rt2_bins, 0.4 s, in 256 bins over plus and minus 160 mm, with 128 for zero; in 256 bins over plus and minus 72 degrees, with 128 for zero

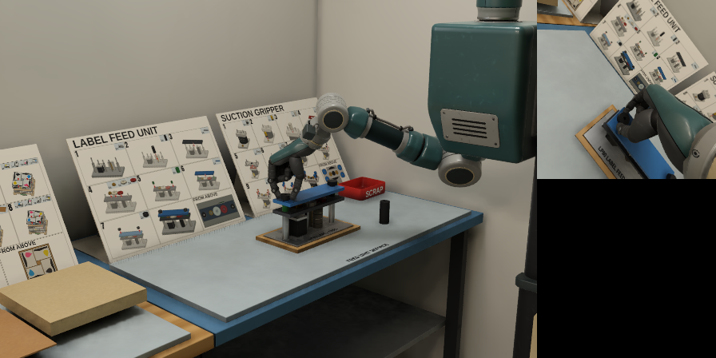R 546 -6 134, 0 -1 -100, 93 36 0, 11, tips 16 28 124, 15 64 125, 7 45 65, -10 42 58, -22 41 52. Base. Camera -529 1175 597, 67 -70 -26, -72 -69 0

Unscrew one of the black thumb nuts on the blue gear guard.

0 128 128 128 128 128 205 255 128 133 127 129 123 127 128 128 127 127 129 127 128 129 127 128 128 128
